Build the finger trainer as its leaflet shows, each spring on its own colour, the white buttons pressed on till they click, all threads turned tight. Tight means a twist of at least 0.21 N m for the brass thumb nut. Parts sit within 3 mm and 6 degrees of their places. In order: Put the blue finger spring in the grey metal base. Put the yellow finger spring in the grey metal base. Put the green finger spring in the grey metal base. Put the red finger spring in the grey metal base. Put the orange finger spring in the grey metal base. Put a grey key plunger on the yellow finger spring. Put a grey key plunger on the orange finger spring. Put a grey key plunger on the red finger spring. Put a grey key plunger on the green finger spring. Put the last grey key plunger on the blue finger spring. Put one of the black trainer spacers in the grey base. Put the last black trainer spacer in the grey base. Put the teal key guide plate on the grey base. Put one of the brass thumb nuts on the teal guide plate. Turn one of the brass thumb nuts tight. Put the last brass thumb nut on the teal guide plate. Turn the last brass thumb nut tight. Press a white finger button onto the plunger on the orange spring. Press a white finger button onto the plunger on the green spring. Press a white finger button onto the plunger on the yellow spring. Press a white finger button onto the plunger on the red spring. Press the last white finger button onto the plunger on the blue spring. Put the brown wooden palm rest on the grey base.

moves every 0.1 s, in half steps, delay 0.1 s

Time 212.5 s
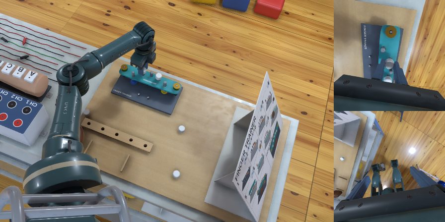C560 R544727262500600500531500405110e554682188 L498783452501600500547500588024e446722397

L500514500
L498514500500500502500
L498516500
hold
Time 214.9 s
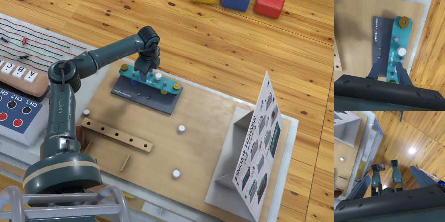C560 R544727262500600500531500405110e554682188 L502776439500600501547500588040e440719396

L534520401498500498500
L532522402
L532522402
L534522403
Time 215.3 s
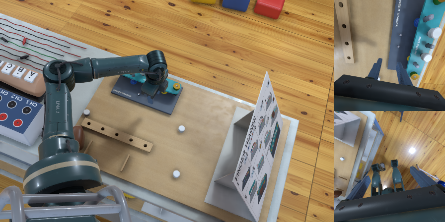C560 R544727262500600500531500405110e554682188 L509780418500600501547499588040e437718396

L534520403498500500500
L532520402
L532522404498500500500
L534522405
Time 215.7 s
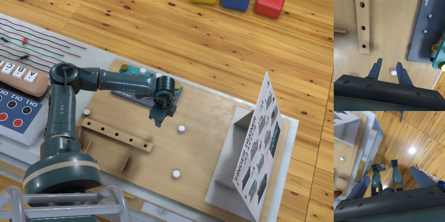C560 R544727262500600500531500405110e554682188 L516785396500600501547500588040e442722396

L534520405e545526499
L532520402e550528496
L534520405498500498500
L532520404
